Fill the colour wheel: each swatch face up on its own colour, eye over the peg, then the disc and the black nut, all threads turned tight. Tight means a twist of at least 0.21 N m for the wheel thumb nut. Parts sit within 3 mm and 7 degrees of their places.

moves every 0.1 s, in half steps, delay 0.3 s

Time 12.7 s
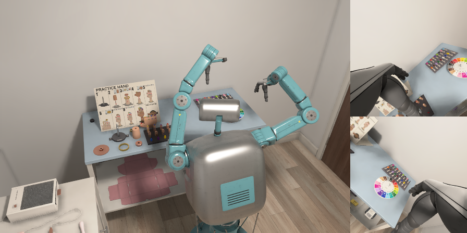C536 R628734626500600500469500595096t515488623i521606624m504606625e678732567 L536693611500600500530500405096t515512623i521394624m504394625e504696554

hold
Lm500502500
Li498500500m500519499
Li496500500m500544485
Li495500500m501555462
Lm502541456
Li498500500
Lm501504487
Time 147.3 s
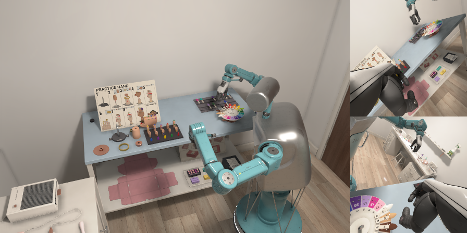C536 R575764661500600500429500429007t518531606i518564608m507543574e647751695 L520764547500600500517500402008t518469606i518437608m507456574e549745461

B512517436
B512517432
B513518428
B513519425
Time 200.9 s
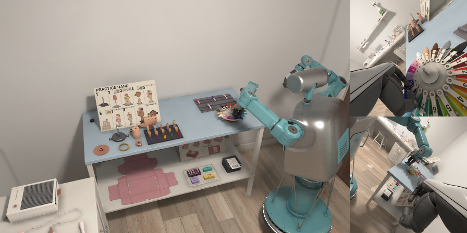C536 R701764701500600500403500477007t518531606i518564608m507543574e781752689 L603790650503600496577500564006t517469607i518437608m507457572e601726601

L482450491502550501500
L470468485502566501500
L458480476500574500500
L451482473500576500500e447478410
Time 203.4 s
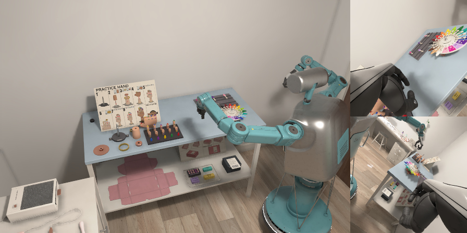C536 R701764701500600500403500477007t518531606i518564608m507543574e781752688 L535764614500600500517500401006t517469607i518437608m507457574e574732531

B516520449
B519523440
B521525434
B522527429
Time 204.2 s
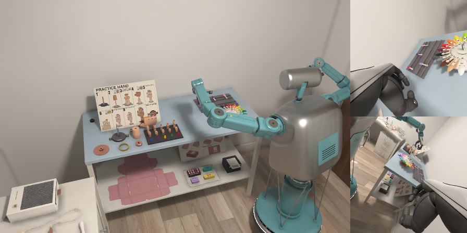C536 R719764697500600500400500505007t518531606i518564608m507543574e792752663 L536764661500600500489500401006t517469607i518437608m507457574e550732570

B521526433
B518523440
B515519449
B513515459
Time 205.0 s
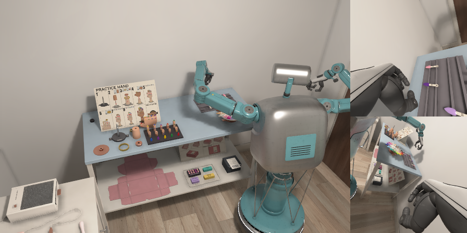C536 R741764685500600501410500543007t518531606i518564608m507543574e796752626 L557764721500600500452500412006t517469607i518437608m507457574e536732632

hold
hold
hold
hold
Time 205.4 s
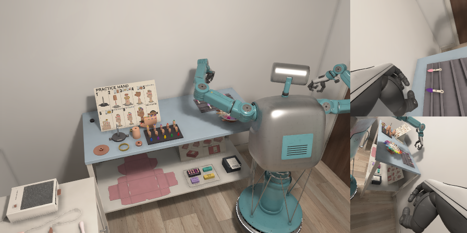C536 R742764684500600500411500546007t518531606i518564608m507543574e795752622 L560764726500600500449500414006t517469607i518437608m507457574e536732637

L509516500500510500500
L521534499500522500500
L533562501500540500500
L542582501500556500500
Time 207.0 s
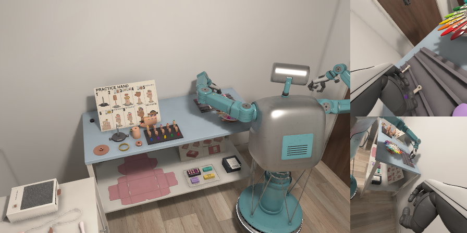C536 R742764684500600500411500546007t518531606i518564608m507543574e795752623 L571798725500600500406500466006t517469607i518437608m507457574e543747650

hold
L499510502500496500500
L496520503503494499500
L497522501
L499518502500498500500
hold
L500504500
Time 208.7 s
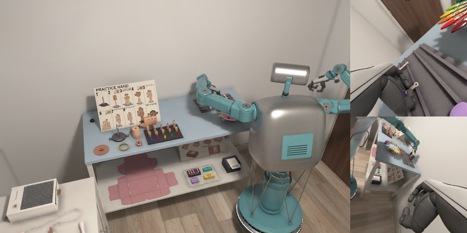C536 R742764684500600500411500546007t518531606i518564608m507543574e795752623 L571802726500600500407500463000t518464607i519444608m507457574e542749650

L500498500m500500497
L500484500t500498499i500502499
L502466501500496500500m500500497
L508438502500478500500m500500497
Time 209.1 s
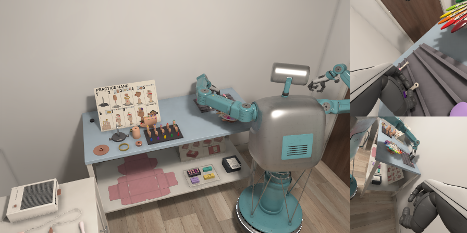C536 R742764684500600500411500546007t518531606i518564608m507543574e795752623 L571802726500600500407500463000t517466606i519446608m507457574e542749650

L517412502500458500500
L538400504500442500500t500498499e482444469
L562400507500432500500e494432477
L579406509501432498500e507432490
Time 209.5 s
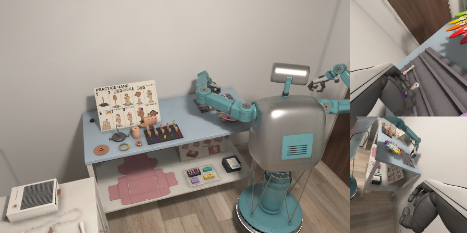C536 R742764684500600500411500546007t518531606i518564608m507543574e795752623 L572793726500600500412500453000t517465606i519446608m507457570e541746648

L583414509501438498500e521436506
L568436508499454497500e528448512
L548456507501470498500
L525478504501484498500
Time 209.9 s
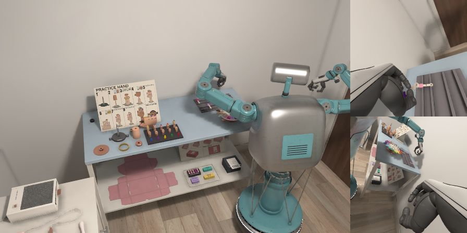C536 R742764683500600500411500546007t518531606i518564608m507543574e795752623 L585772727499600501443500418000t517465606i519446608m507457569e540733644

hold
hold
hold
B499499501
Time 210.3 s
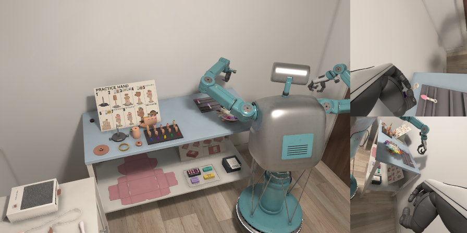C536 R742764684500600500411500546007t518531606i518564608m507543574e795752622 L594764729500600501460501408000t517465606i519446608m507457569e544724646

B492496509
B481491524
B468484540
B457478553
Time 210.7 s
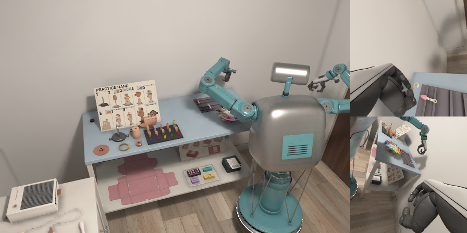C536 R742764684500600500411500545007t518531606i518564608m507543574e795752622 L594764728500600501460501408000t517465606i519446608m507457569e545725646

B451475561
B449474564
B451474562
B457477554
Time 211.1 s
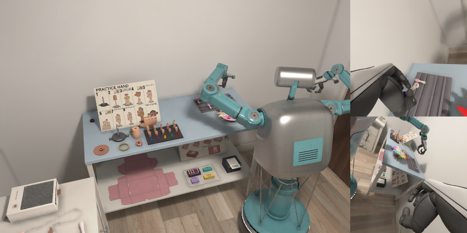C536 R736764679500600500406500533007t518531606i518564608m507543574e797752625 L584764703500600501472501404000t517465606i519446608m507457569e545725620

L502500501 B466483542
B478489528
hold
L498502504497500501500
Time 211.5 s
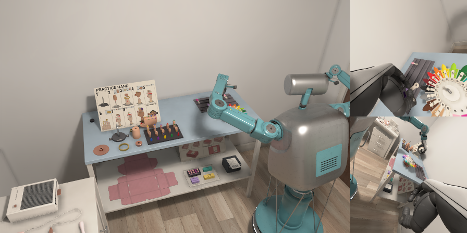C536 R731764671500600500401500516007t518531606i518564608m507543574e799752629 L576764668500600501490501401000t517465606i519446608m507457569e553725578

hold
hold
hold
hold
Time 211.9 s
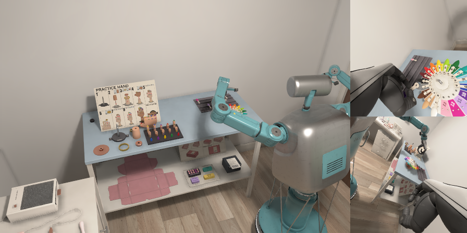C536 R729764670500600500401500512007t518531606i518564608m507543574e800752630 L575764662500600500493500400000t517465606i519446608m507457569e556724567

hold
L507504495500488500500
L518508487500474500500
L531512480500456500500
L540518474499440502500
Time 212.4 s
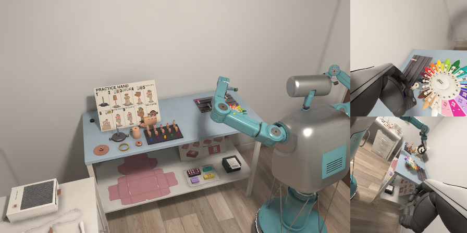C536 R729764670500600500401500513007t518531606i518564608m507543574e800752630 L575764662500600500493500400000t517465606i519446608m507457569e556724568

L543522473499432502500
L540522474500430500500e527464527
L537520476500428500500e534464540
L534520477499428502500e542466550
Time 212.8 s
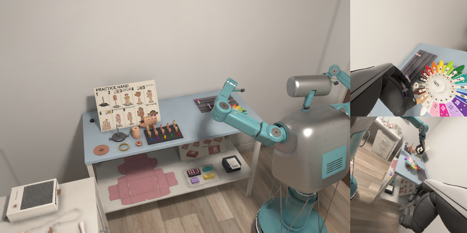C536 R729764670500600500401500513007t518531606i518564608m507543574e800752630 L581767658499600500523500403000t517465606i519446608m507457569e557721567

L533520479500428500500
L530520481498428499500
L526520484498428499500
L523520485497428501500e550490557
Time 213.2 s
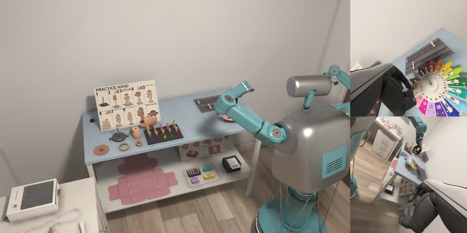C536 R729764670500600500401500513007t518531606i518564608m507543574e800752630 L589771652499600499569500427000t517465606i519446608m507457569e564714574

L521518486497430501500
L517518489499430502500
L513522491500430500500e546504546
L510524494498432499500e545500539
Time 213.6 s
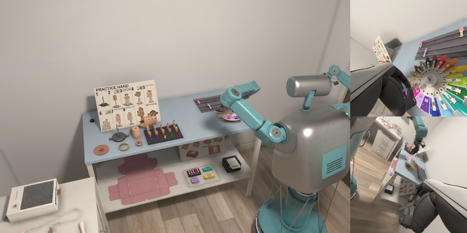C536 R729764670500600500401500513007t518531606i518564608m507543574e800752630 L594776648500600498596500472000t517465606i519446608m507457569e574711587

L506536496498450499500e528514532
L503550499500472500500e511524523
L500546500
L500528500500498500500
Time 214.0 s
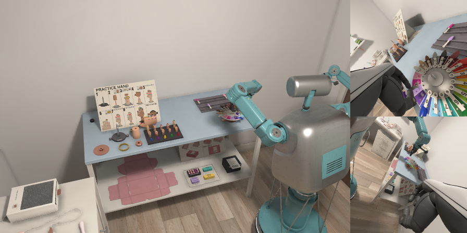C536 R729764670500600500401500513007t518531606i518564608m507543574e800752630 L597780646501600497597500523000t517465606i519446608m507457569e583712596

L500514500
hold
hold
hold
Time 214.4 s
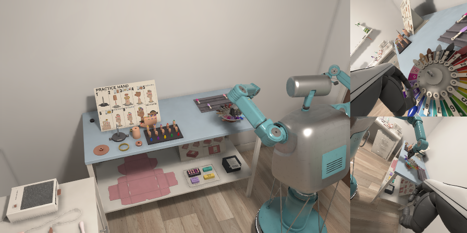C536 R729764670500600500401500513007t518531606i518564608m507543574e800752631 L598788646501600497594500535000t517465606i519446608m507457569e585716600

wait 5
L501502503
L502502505
L502504505
L502504501
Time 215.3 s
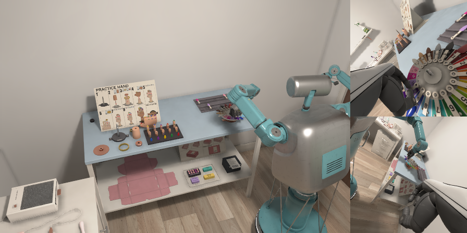C536 R729764670500600500401500513007t518531606i518564608m507543574e800752631 L598789646501600497594500535000t517465606i519446608m507457569e585716600

L499506497
L496508498
L498510499
L500508500
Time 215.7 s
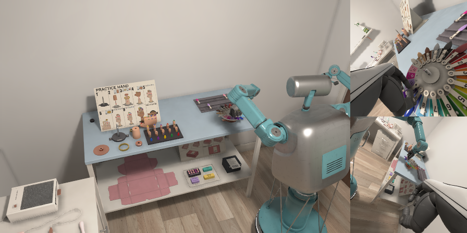C536 R729764670500600500401500513007t518531606i518564608m507543574e800752631 L598790647501600497594500535000t517465606i519446608m507457569e585717601

L500506500
hold
hold
L500500500t501499500
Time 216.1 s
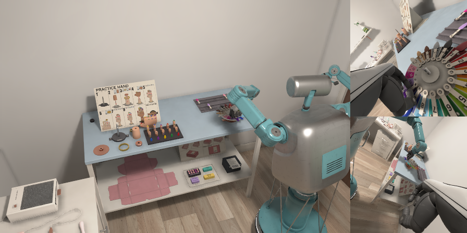C536 R729764670500600500401500513007t518531606i518564608m507543574e800752630 L598792647501600497594500535000t517465606i519446608m507457569e585718601

L500498500t500499500i500501500
Lt500501500i500499500
L500496500t500502500i500498500
L500496500t500503500i500497500
L500496500t500506500i499491500m500500502
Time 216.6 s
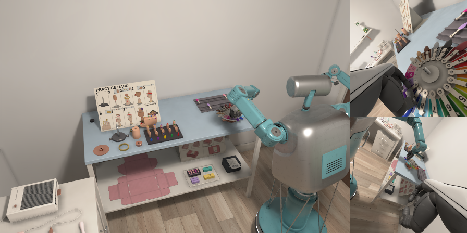C536 R729764670500600500401500513007t518531606i518564608m507543574e800752631 L598792647501600497594500535000t518465606i519446608m507457569e585718601

L500496500t500504500
L500494500t500501500m500500504
L500484500
L500470500500502500500m499500503
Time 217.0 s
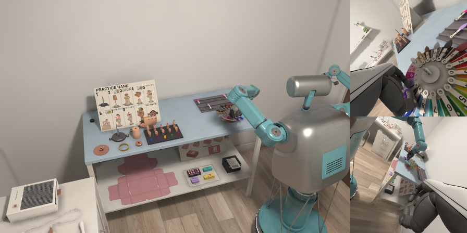C536 R729764670500600500401500513007t518531606i518564608m507543574e800752630 L598791647501600497594500535004t517469606i519442608m507457569e585717601

L496450500500512500500
L489438499502526501500
L478446500502546501500
L462464501500564500500e457472440
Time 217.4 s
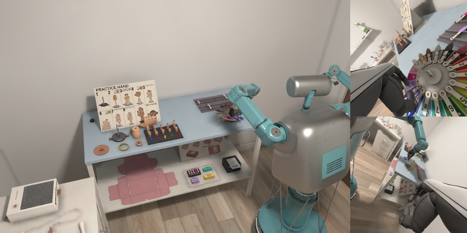C536 R729764670500600500401500513007t518531606i518564608m507543574e800752631 L598787647501600497594500534007t517470606i518437608m506457573e585716600

L444472500501574498500e442482425
L431474498503576499500
L416474497502574501500
L402474499502574501500
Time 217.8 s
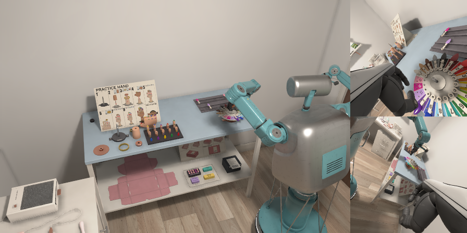C536 R729764670500600500401500512007t518531606i518564608m507543574e800752630 L593777647500600498600500503007t518469606i518437608m506457574e579709591

L390474500501572498500e434538392
L383474501501570498500e446546403
L380474502502566501500e460546424
L386478500502558501500e473540443
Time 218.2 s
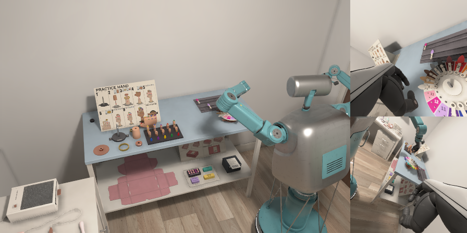C536 R729764670500600500401500512007t518531606i518564608m507543574e800752630 L575771647500600499587500450007t518469606i518437608m506457574e563712570

L409482498502544501500
L437490499502528501500
L469494500502514501500
hold
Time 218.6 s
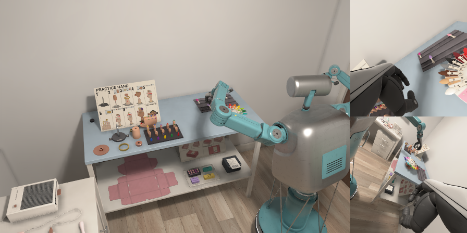C536 R729764670500600500401500513007t518531606i518564608m507543574e800752630 L551766647500600500554500416007t518469606i518437608m506457574e554721554

hold
hold
hold
B502501499
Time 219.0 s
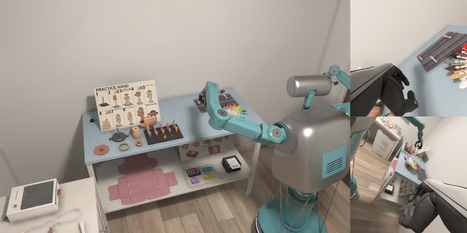C536 R729764670500600500401500513007t518531606i518564608m507543574e800752630 L542764647500600501542501409007t518469606i518437608m506457574e553724552

B509504492
B521511481
L498504504 B535517469
B544521461
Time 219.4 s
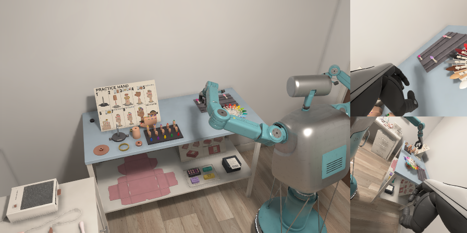C536 R729764670500600501401500513007t518531606i518564608m507543574e800752630 L542764648500600501542501409007t518469606i518437608m506457574e553724552

B547522459
B543521463
B533516471
B518509483
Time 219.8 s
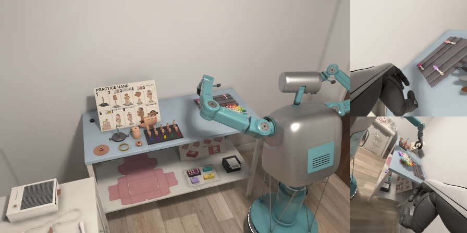C536 R728764677500600500403500523007t518531606i518564608m507543574e795752630 L540764674500600501533501406007t518469606i518437608m506457574e543724573

hold
hold
hold
hold
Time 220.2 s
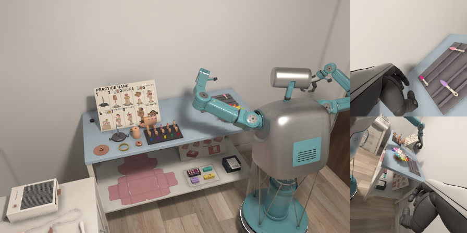C536 R727764683500600500405500530007t518531606i518564608m507543574e790752631 L539765694500600500526500403007t518469606i518437608m506457574e533724597

hold
hold
L512510504500514500500
L525522508500532500500
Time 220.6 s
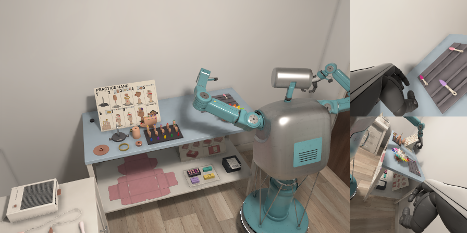C536 R728764682500600500404500530007t518531606i518564608m507543574e790752631 L540764692500600501526501404007t518469606i518437608m506457574e534724597

L539538511500552500500
L549548514500568500500
L551552515500578500500
L546552515500580500500e507530539
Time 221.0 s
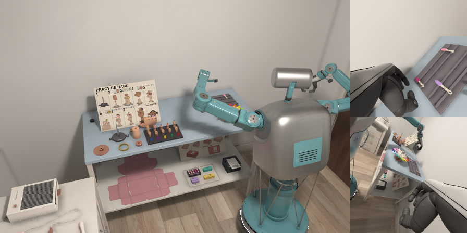C536 R728764682500600500404500530007t518531606i518564608m507543574e790752631 L543767693500600501511501401007t518469606i518437608m506457574e533725597

L539550511500580500500
L534548508500578500500
L528550507500580500500
L523550507500578500500
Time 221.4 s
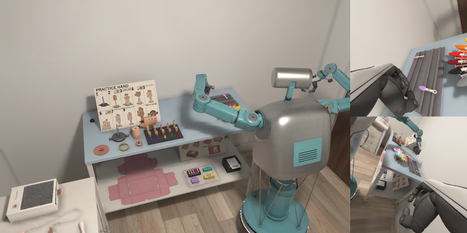C536 R728764682500600500404500530007t518531606i518564608m507543574e790752631 L553778696500600500456500410007t518469606i518437608m506457574e533732604

L515554506502570501500
L510556503502556501500
L504548500500532500500e522518532
L502534501499512502500
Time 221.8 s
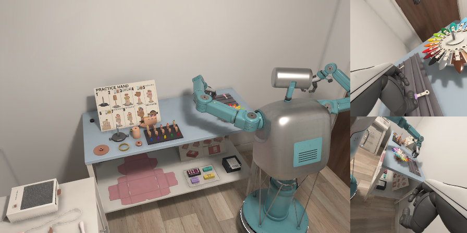C536 R728764682500600500404500530007t518531606i518564608m507543574e790752631 L559789698501600500414500448007t518469606i518437608m506457574e538740616

hold
L498504499
hold
hold
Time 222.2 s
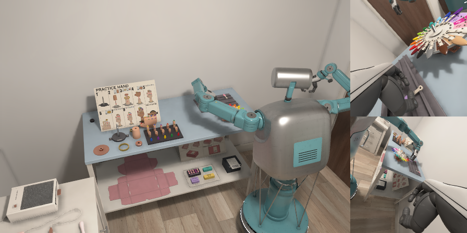C536 R728764682500600500404500530007t518531606i518564608m507543574e790752631 L560798698500600500406500467007t518469606i518437608m506457574e543745624

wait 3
L500512500500496500500
L500522500
L500524500
L500518500500498500500
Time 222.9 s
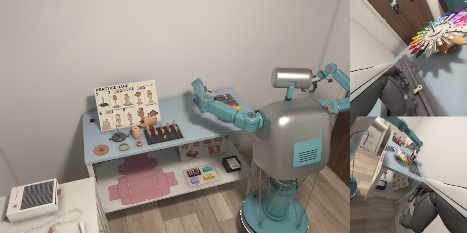C536 R728764682500600500404500530007t518531606i518564608m507543574e790752631 L560798698500600500406500467007t518469606i518437608m506457574e543745624

L500510500
hold
hold
hold
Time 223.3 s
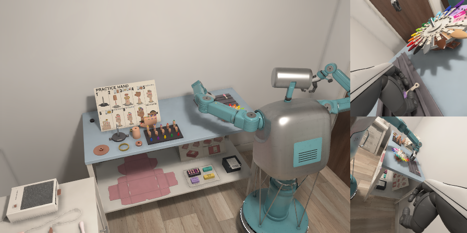C536 R728764682500600500404500530007t518531606i518564608m507543574e790752631 L560802698500600500406500465007t518469606i518437608m506457574e543747623

Lt500495500i500505500
hold
Li500506500
Li501506499
Lt500499500i501506499
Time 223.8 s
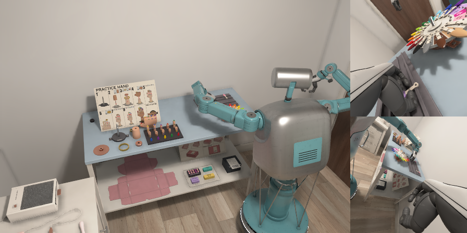C536 R728764682500600500404500530007t518531606i518564608m507543574e790752631 L560803698500600500407500464004t517467606i518439608m506457574e543747623

Lt500499500i501506499
Lt500498500i500505500
Lt500500499i500501499
Lm500500498
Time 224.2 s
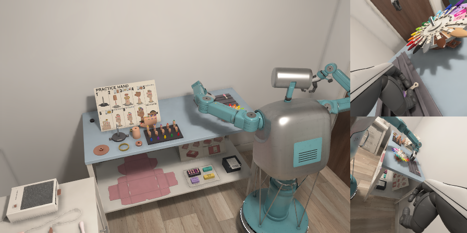C536 R728764682500600500404500530007t518531606i518564608m507543574e790752631 L560802698500600500407500464000t518464606i519445608m506457574e543747623

Lt501497498i501503498m501500497
L500494500
L500482500m500500497
L497462501500492500500t500497499
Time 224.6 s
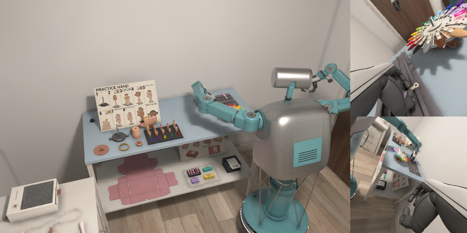C536 R728764682500600500404500530007t518531606i518564608m507543574e790752631 L560802698500600500407500464000t517465606i519446608m506457573e543747623

L496440500500478500500m500499498
L488428496500460500500
L480426492501444498500e467456445
L467428490501436498500e469454437
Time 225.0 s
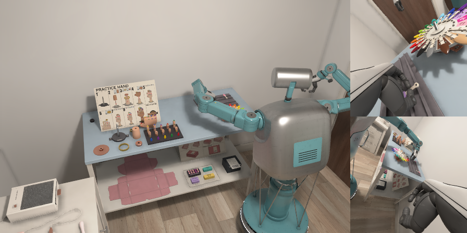C536 R728764682500600500404500530007t518531606i518564608m507543574e790752631 L560797698500600500408500460000t518465606i519446608m506457570e542746622

L457426487501434498500e475458440
L450426483500434500500e481458441
L440424481500434500500
L444434482500442500500
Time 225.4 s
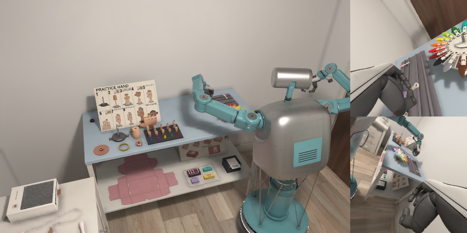C536 R728764682500600500404500530007t518531606i518564608m507543574e790752631 L554781696500600500432500427000t518465606i519446608m507456569e536737612

L457454487500460500500
L475474492500478500500
L488490496
L496498498500498500500
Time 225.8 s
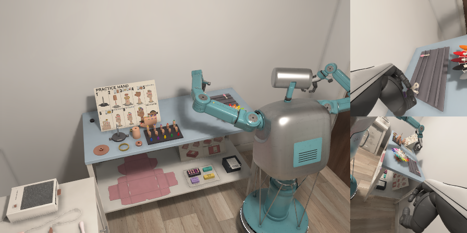C536 R728764682500600500404500530007t518531606i518564608m507543574e790752631 L543767693500600500470500405000t518465606i519446608m507456569e533729600

L500500500
hold
hold
B499499501
B492497511
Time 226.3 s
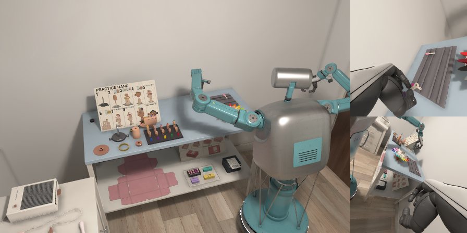C536 R728764682500600500404500530007t518531606i518564608m507543574e790752631 L540764692500600501476501403000t518465606i519446608m507456569e533728598

B480493528
B470488544
B465486550
B468487546
B477491533
